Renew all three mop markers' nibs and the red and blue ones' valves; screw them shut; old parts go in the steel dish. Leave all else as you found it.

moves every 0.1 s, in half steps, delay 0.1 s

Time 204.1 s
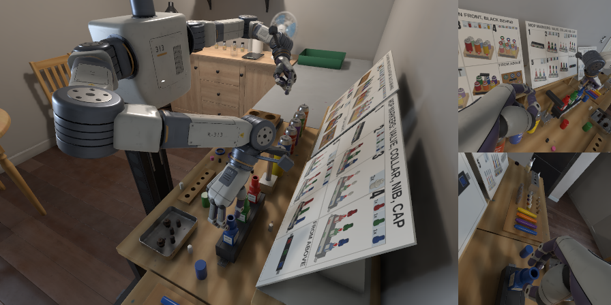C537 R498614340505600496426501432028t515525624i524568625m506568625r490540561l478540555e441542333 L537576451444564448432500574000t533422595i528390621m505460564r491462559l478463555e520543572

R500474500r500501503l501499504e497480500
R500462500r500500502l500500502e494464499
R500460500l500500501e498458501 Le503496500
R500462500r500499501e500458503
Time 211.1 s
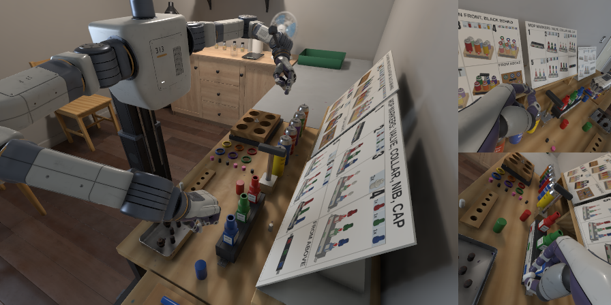C537 R481615338501600500567500574001t515535624i516557626m506544567r490541559l479540554e390544329 L537576451444564448432500573000t533422595i528390621m505460564r491462559l478463555e520543572

R579454508e572482491
R556480507t502508498m500501499r500501499
R528498502
hold
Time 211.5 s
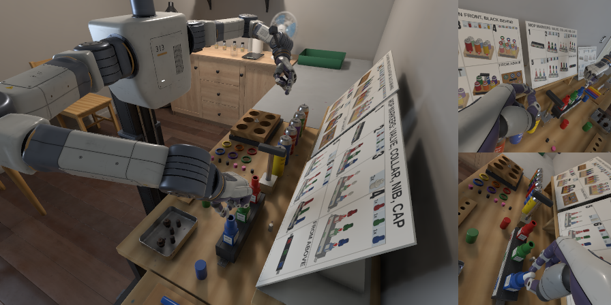C537 R497604340500600501567499574001t515535624i516557626m507544565r490542558l478541552e404541327 L537576452444564448432500574000t533422595i528390621m505460564r491462559l478463555e520542572

R502500499499500498500
hold
hold
R501502502497500502500
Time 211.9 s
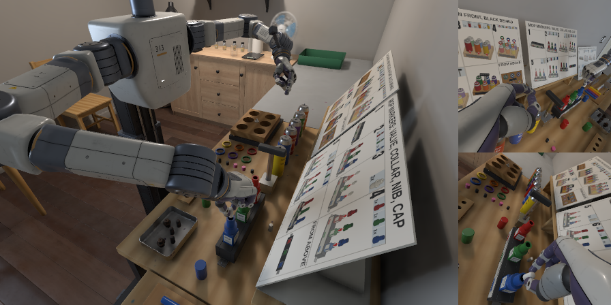C537 R498604339501600501567499574001t515535625i516557626m507545565r490542557l478541552e404541327 L537576451444564448432500574000t533422595i528390621m505460564r491462559l478463555e520542572

R501506502495500503500
R501510502495500503500
R501514502
R501520502
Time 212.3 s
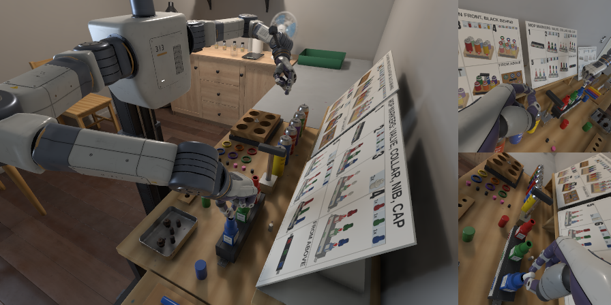C537 R498605340499600498567502574001t515535625i516557626m507545565r490542557l478541552e405541327 L537576451444564448432500574000t533422595i528390621m505460564r491462559l478463555e520542572

R500522500
R499520498
R499512498
R500506500
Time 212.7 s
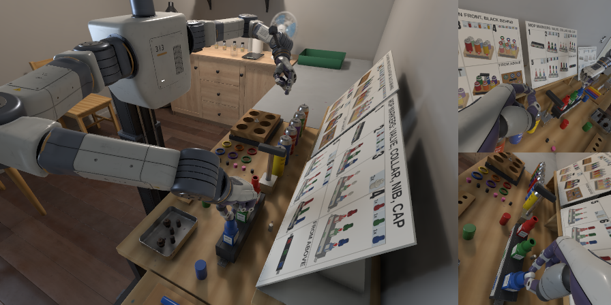C537 R498609340499600498567502574001t515535625i516557626m507545565r490542557l478541552e406542327 L537576451444564448432500573000t533422595i528390621m505460564r491462559l478463555e520542572

hold
hold
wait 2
Rt501507498i501495498
R500502500500498500500t500502500i500498500
